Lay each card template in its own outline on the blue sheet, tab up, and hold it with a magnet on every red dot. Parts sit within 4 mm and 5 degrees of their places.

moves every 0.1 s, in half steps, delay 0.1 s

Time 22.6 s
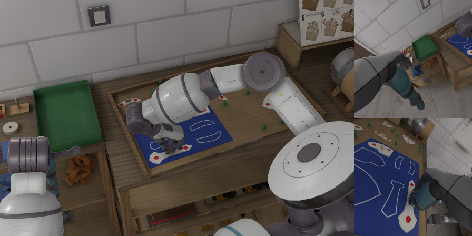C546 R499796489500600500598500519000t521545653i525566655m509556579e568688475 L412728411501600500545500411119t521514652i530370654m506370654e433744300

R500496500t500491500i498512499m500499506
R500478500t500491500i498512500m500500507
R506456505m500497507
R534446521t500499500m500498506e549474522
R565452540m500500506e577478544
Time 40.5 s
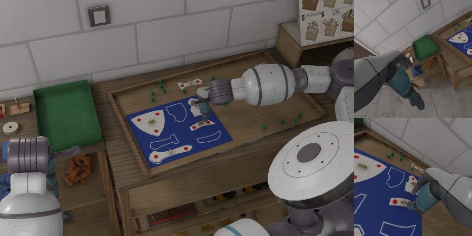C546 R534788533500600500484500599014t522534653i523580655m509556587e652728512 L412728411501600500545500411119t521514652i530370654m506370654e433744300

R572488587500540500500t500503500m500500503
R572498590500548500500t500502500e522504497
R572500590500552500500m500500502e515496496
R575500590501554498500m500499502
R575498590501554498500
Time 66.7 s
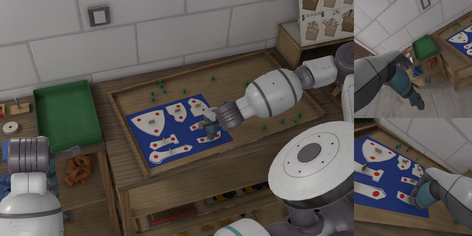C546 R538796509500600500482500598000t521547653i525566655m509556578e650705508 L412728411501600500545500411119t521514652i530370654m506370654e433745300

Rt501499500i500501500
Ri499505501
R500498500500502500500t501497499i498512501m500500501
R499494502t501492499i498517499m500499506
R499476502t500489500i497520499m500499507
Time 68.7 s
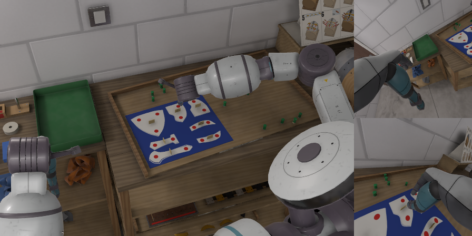C546 R511784549482596521550490586010t522536654i524580655m508554593e620707507 L413728411501600500545500411119t521514652i530370654m506370654e433744300

R456500557509536514500e429526491
R456502557509536514500e426530489
R456502557510534513500e424530485
R456502557510534513500e422532481
R455502559510536513500e415538476
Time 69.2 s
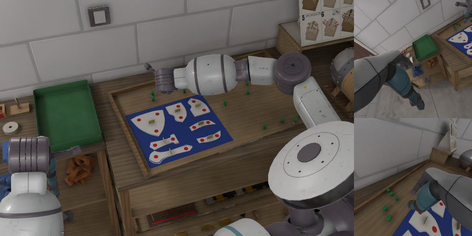C546 R500784565480592534575492565010t522536654i524580655m508554593e601714505 L413728411501600500545500411119t521514652i530370654m506370654e433744300

R453506562509534512500e407542467
R454518561507526510500e408548466
R459532554507516508500
R475534536
R491528516
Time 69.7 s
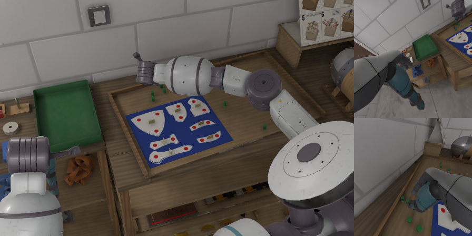C546 R489788580481588543589497545010t522536654i524580655m508554593e578726497 L412728411501600500545500411119t521514652i530370654m506370654e433744300

R500514503503500500500
hold
hold
hold
hold
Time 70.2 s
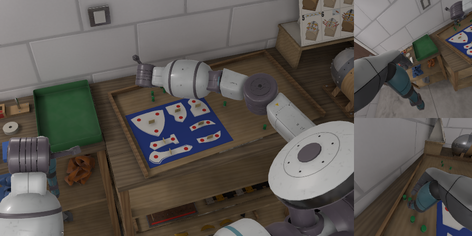C546 R489791581481588544589496545010t522536654i524580655m508554593e576730496 L412728411501600500545500411119t521514652i530370654m506370654e433745300

hold
R499508512
R497518520497500500500
R498524516e490530497
R500522507e498530503
Re502518504
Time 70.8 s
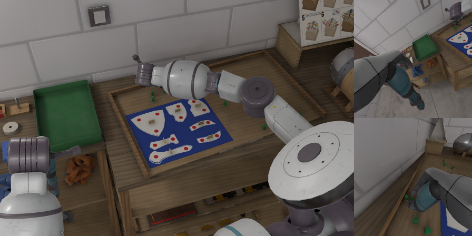C546 R488794584481588543589497545010t522536654i524580655m508554593e574733495 L412728411501600500545500411119t521514652i530370654m506370654e433745300

R500504500
hold
hold
R500504500t500503500i500497500
R500506500t500506500i501494500
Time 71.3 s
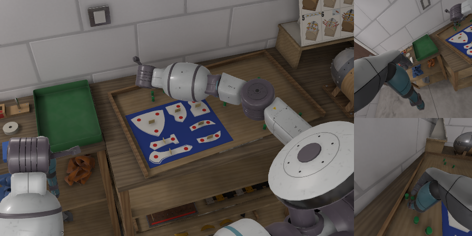C546 R488796584481588543589497545010t522536654i524580655m508554593e574736495 L413728411501600500545500411119t521514652i530370654m506370654e433745300

R500506500t500506500i501494500
Rt500506500i501493500
Rt499506500i500494500
Rt500501499i500497499
Rt500503499i500497499m501500499
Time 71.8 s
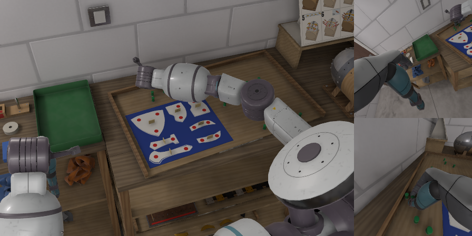C546 R488797584481588543589497545000t522543654i524572656m508554593e574736495 L412728411501600500545500411119t521514652i530370654m506370654e433745300

Rm501500498
Rt500505499i500497499m500500497
Rm500500497
Rt501504499i501496499
hold
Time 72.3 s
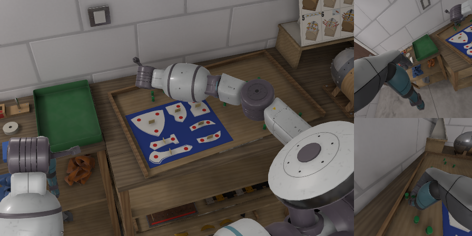C546 R488797584481588543589497545000t521544653i524571655m509554590e574736495 L412728411501600500545500411119t521514652i530370654m506370654e433745300

R500498500
R502494501
R504488501
R519488502
R533490503
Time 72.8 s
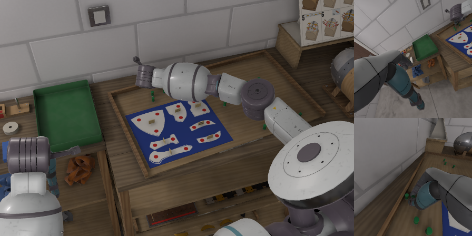C546 R489796584481588543589497545000t521544653i525571655m509554589e574736496 L412728411501600500545500411119t521514652i530370654m506370654e433745300

R544496505
R542502504
R530510503e531490516
R514512501e512496507
R503510500
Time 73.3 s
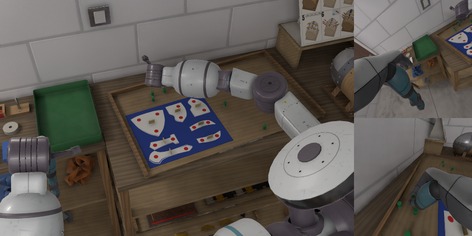C546 R498795585481588543589497545000t521544653i525571655m509554589e585733501 L413728411501600500545500411119t521514652i530370654m506370654e433745300

R500508500
hold
hold
hold
hold
Rt501502499i500497499
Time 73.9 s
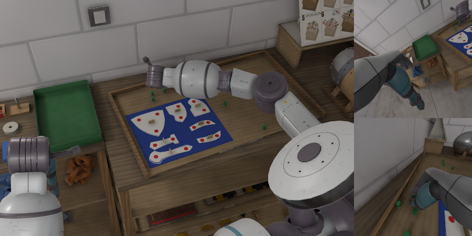C546 R498797585481588543589497545000t521544653i525571655m509554589e586733502 L413728411501600500545500411119t521514652i530370654m506370654e433745300

Rt500501500i500499500
Rt500499500i500501500
hold
Rt500499500i500501500
Rt500499500i500501500
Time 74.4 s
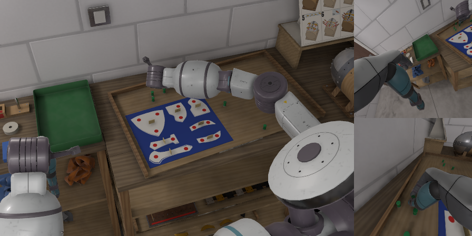C546 R498797585481588543589497545000t521543654i524572655m509554589e586733502 L412728411501600500545500411119t521514652i530370654m506370654e433745300

Rt500497500i500503500
Rt500494500i499507500m500500501
Rm500500503
hold
Rm500500503
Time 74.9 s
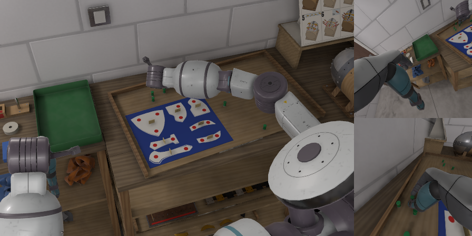C546 R498797585481588543589497545008t521538654i524578655m509554590e586733502 L412728411501600500545500411119t521514652i530370654m506370654e433745300

hold
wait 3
R502494501
R502486501
R500472500
R498466499501498498500
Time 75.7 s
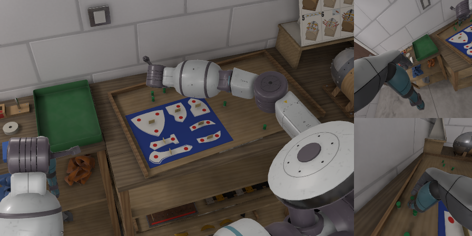C546 R498796585481588543589497545010t521537653i523580655m509554593e586733502 L412728411501600500545500411119t521514652i530370654m506370654e433745300

R496470499502490494500
R492484501504482491500
R490494503507474488500
R493500502506468485500e524480508
R496498502506466485500
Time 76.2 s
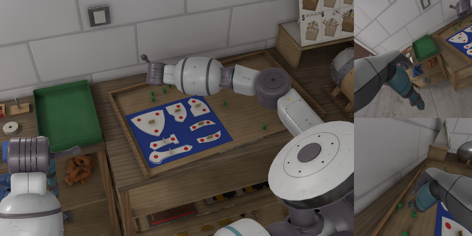C546 R497790585482588543583490555010t521537653i523580655m509554593e588729502 L412728411501600500545500411119t521514652i530370654m506370654e433745300

R497498500506466485500
R496498499508466483500
R497502500508466483500
R497500500506466485500e531478509
R497500500506466485500
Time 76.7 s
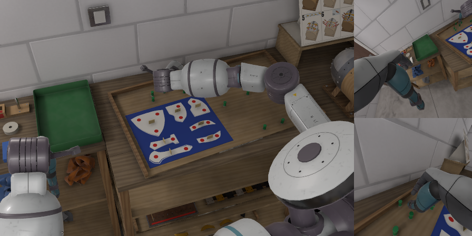C546 R496790585482588543560475576010t521537653i523580655m509554593e595724505 L412728411501600500545500411119t521514652i530370654m506370654e433745300

R497496500506466485500
R497502500506464485500
R496500502508464483500e531482506 Le500500500
R497500500508466483500
R496498499506466485500
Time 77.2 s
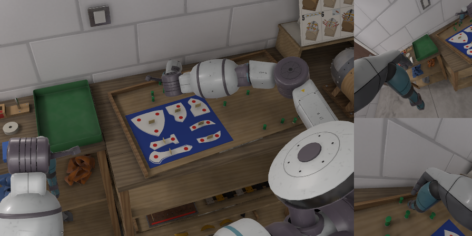C546 R495790586482588543529463588010t521537653i523580655m509554593e603720507 L413728411501600500545500411119t521514652i530370654m506370654e433745300

R499500502506466485500
R498500503506466485500e529486505
R496500502506466485500
R497500500506466485500e529482502
R497502500506466485500
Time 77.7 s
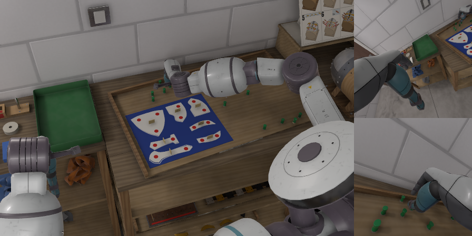C546 R494789586482588543495455589010t521537653i523580655m509554593e610716508 L413728411501600500545500411119t521514652i530370654m506370654e433745300

R497500500506466485500
R496498502506464485500e532500507
R497500500506464485500e536510509
R496500502506466485500
R497502500506466485500
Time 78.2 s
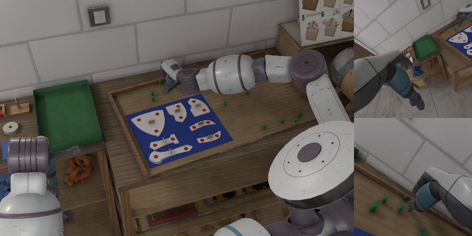C546 R493789586482588543461453579010t521537653i523580655m509554593e617715509 L412728411501600500545500411119t521514652i530370654m506370654e433745300

R494496501508466483500
R497500500508466483500e520502503
R496500502506466485500e519508505
R499504504505466484500e514500501
R496500502505466484500e507498500
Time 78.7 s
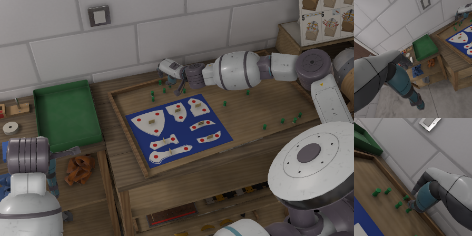C546 R492789586482588544433457560010t521537653i523580655m509554593e621714509 L412728411501600500545500411119t521514652i530370654m506370654e433745300

R496502499505466484500e501494498
R496500499506466485500e495488496
R497502500505470486500e488482493
R497498500503476490500
R499500502503480490500e465454481
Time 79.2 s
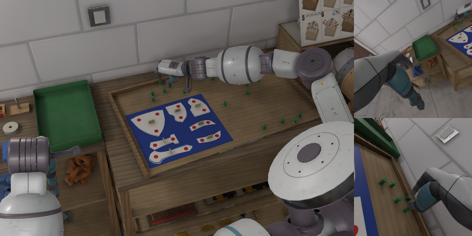C546 R491790586482588543413465534010t521537653i523580655m509554593e621712509 L412728411501600500545500411119t521514652i530370654m506370654e433745300

R500498500504482491500e471466485
R500500500503484492500
R498502499503486492500
R497502500503486492500
R499500502503484492500
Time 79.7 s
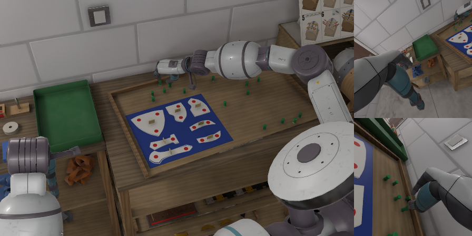C546 R490789586482588544406471519010t521537653i523580655m509554593e617708507 L412728411501600500545500411119t521514652i530370654m506370654e433745300

R499500502503478490500
R497500500505470486500
R497502500506466485500
R496500502508464483500
R496500502508466483500
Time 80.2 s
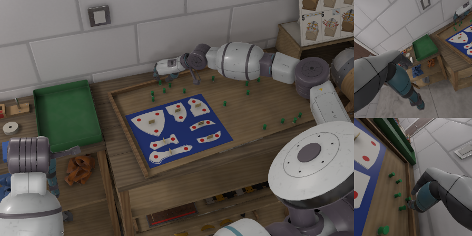C546 R490790586482588543402481497010t521537653i523580655m509554593e622727512 L413728411501600500545500411119t521514652i530370654m506370654e433745300

R494502501508466483500
R492504501507472488500
R490508500504478491500
R495506504503488492500
hold
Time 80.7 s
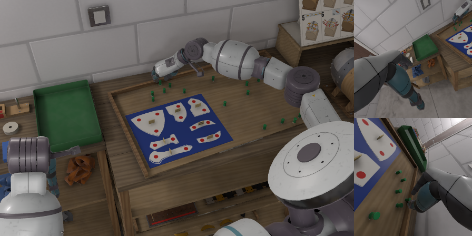C546 R488791587481588543405494469010t521537653i523580655m509554593e615736511 L412728411501600500545500411119t521514652i530370654m506370654e433745300

hold
hold
hold
R500502500
hold
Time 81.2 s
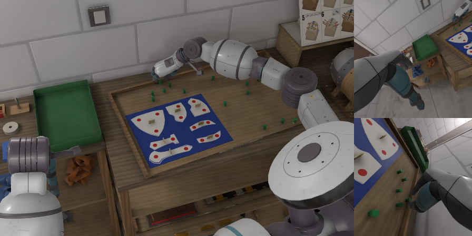C546 R488791587482588543405496468010t521537653i523580655m509554593e613736511 L413728411501600500545500411119t521514652i530370654m506370654e433745300

hold
R495508506
R492516511
R494524508e484512498
R498524503e496508499
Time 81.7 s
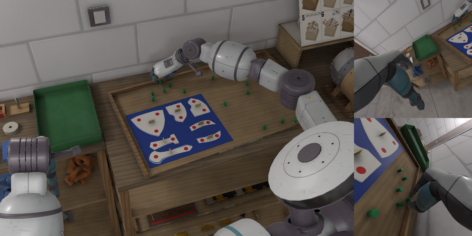C546 R487793588482588543405496468010t521537653i523580655m509554593e611738511 L413728411501600500545500411119t521514652i530370654m506370654e433745300

Re499508502
R501506498499500502500
hold
hold
R496502502t500503500i500496500
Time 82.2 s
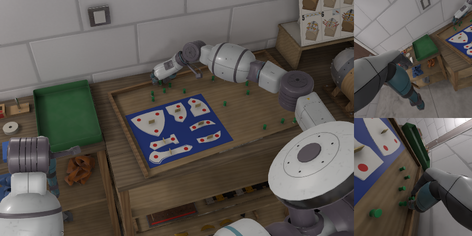C546 R487796588481588543405496468010t521537653i523580655m509554593e611740511 L413728411501600500545500411119t521514652i530370654m506370654e433745300

R496504505t500506500i501493500
R496504505t500506500i501492500
R498502506t500506500i501492500
Rt500505500i501493500
R500500503t499502499i500496499
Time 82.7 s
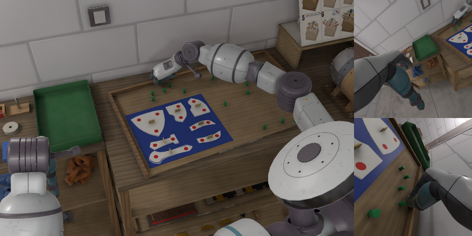C546 R486797589481588543405496468001t522542654i524572656m509554593e609740510 L413728411501600500545500411119t521514652i530370654m506370654e433745300

Rt499503499i500496498m500500498
Rm500500497
Rt499503499m500500497
Rm500500498
hold
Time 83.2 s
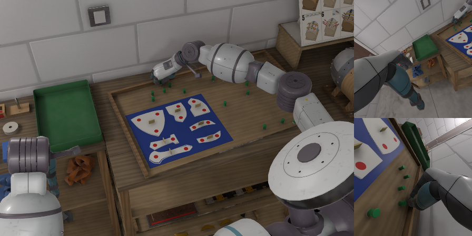C546 R487797589481588543405496468000t522543654i524570655m509554590e609740510 L413728411501600500545500411119t521514652i530370654m506370654e433745300

hold
R499494502
R497490498
R492486484e503484502
R487488470e512478501
R483496462e512482501
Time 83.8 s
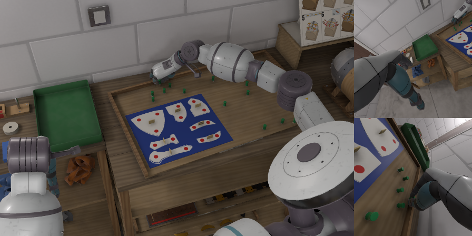C546 R485795587481588543405496468000t521543653i524569655m509554589e609739510 L412728411501600500545500411119t521514652i530370654m506370654e433745300

R483506462e506490502
R488510473500498500500
R494512485
R496510495
R498506499
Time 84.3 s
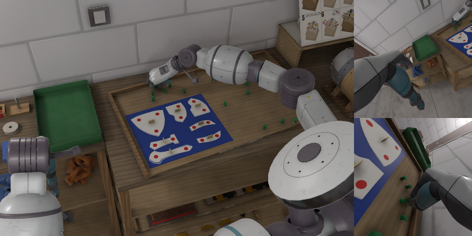C546 R482796581481588543406496467000t521543653i524569655m509554589e611737511 L412728411501600500545500411119t521514652i530370654m506370654e433745300

hold
hold
hold
Rt500501500i500499500
Rt500499500i500499500
Ri500501500
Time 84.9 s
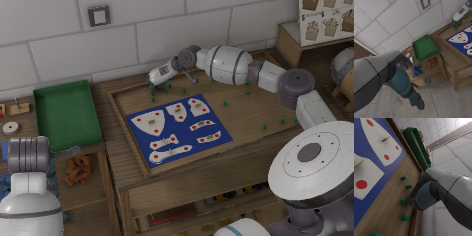C546 R482797581481588543406496467000t521542654i524570655m509554589e611737511 L412728411501600500545500411119t521514652i530370654m506370654e433745300

Rt500499500
Rt500499500i500502500
hold
Rt500495500i499506500m500500501
Rt501494500i499508500m500500502
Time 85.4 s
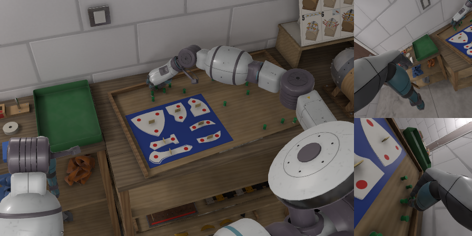C546 R482797581481588543406496467002t521541654i524572655m509554589e611737511 L412728411501600500545500411119t521514652i530370654m506370654e433745300

Rt500496500m500500503
Rt500499500
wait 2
R500496500
R500490500
R500480500m500500501
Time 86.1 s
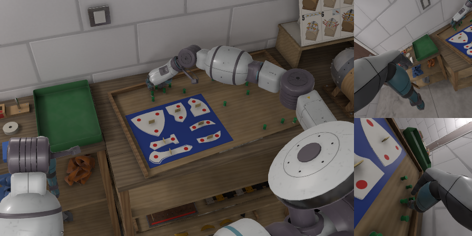C546 R482797581481588543406496467010t521536654i523579655m509554592e611737511 L412728411501600500545500411119t521514652i530370654m506370654e433745300

R501470498
R500462497
R498458499498500499500
R497466500491500496500e479478491
R497476500480500490500
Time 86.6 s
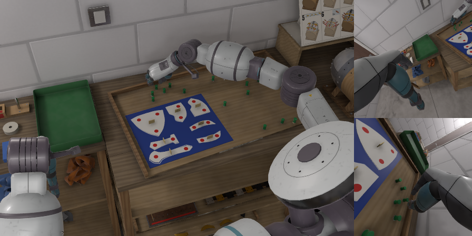C546 R482789580481588543406496467010t521536654i523579655m509554593e611734511 L413728411501600500545500411119t521514652i530370654m506370654e433745300

R494484501472500487500
R493490500471500485500
R493494500472500487500
R494494498477500487500
R494498498483500490500
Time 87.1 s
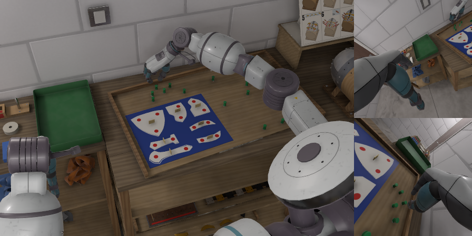C546 R481784579490597522406498467010t521536654i523579655m509554593e592733504 L412728411501600500545500411119t521514652i530370654m506370654e433744300

R498500496489500494500
Re441506465
R503500502e473502482
R502500501
hold
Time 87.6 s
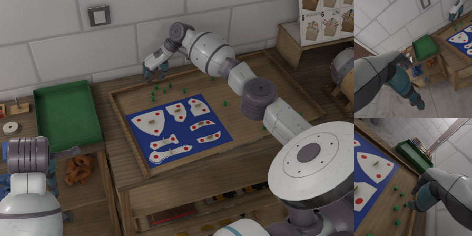C546 R481784578494599513406498467010t521536654i523579655m509554593e573735495 L412728411501600500545500411119t521514652i530370654m506370654e433745300

hold
hold
Rt500499500i500503500
Rt500489502i500515502m499501513
Rt500472503i504528503m498512538
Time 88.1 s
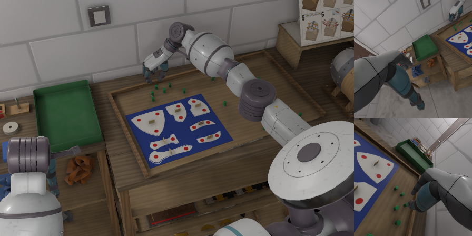C546 R481784578494599513406499467010t521536654i523580655m509554593e572735494 L412728411501600500545500411119t521514652i530370654m506370654e433745300

Rt500460500i508535501m497544556
Rt501462496i507534496m501569545
Ri507522495m502562521
Rm503535503
Rt500496499m501513499
